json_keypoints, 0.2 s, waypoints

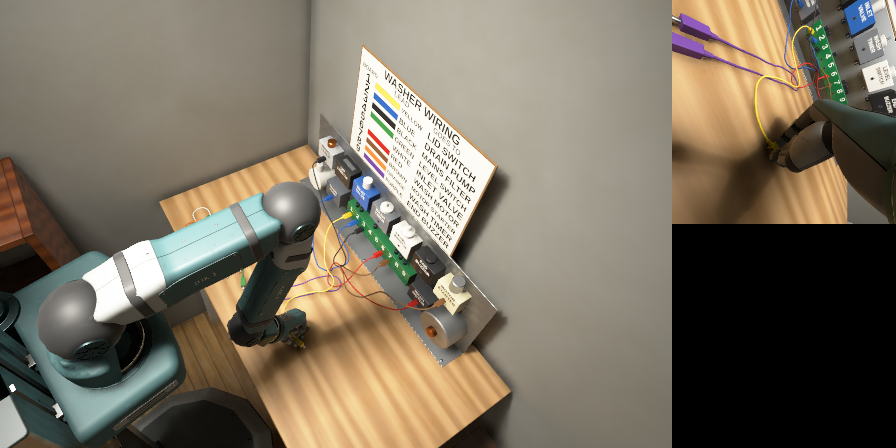R 401 -78 18, 5 -30 -95, 99 16 0, 2, tips 16 34 124, 16 57 126, 7 45 64. Base. Camera 110 -425 1134, 44 40 -80, 73 -68 7
{"arm": {"points": [394.6, -42.2, 132.3, 389.8, -80.0, 18.0, 411.4, -76.5, 18.0], "thumb": [15.7, 34.1, 124.2], "index": [16.2, 57.0, 125.8], "middle": [6.9, 44.7, 64.3]}, "base": [0.0, 0.0, 0.000]}

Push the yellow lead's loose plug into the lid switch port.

{"arm": {"points": [379.3, -21.6, 120.3, 392.6, -80.6, 16.2, 411.4, -72.7, 16.1], "thumb": [15.9, 39.4, 122.9], "index": [17.0, 51.8, 124.3], "middle": [6.8, 44.7, 64.5]}, "base": [0.1, 0.0, -0.001]}
